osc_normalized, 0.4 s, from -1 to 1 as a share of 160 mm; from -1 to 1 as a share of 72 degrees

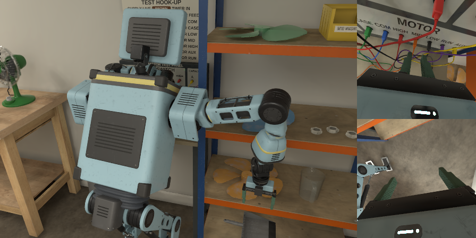R 103 -545 713, 0 -1 -100, 0 -100 1, 110. L 560 37 984, 66 6 -75, 9 -100 0, 24. Base. Camera -914 -599 1611, 83 35 -44, 37 -93 -3

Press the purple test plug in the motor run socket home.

[0.000, 0.000, 0.000, 0.000, 0.000, 0.000, -1.00, 0.033, -0.454, -0.136, 0.000, 0.000, 0.000, 0.57, 0.000, 0.000, 0.000]
